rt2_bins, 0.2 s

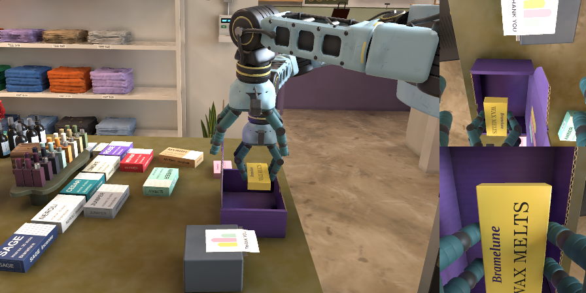R 473 -82 112, 0 0 -100, -99 14 0, 48, tips 19 -31 130, 19 33 131, -19 33 131, -19 -32 131. L 535 103 256, -2 -17 -99, 99 -13 0, 112, tips 19 66 131, 19 -66 131, -19 -66 131, -19 66 131. Base. Camera 679 800 512, -12 -93 -35, -99 12 2

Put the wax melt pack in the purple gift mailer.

0 135 128 113 128 128 128 178 128 128 128 128 128 128 128 128 128 128 128 128 128 128 128 128 128 128 0 128 128 128 128 128 128 128 128 128 128 128 128 128 128 128
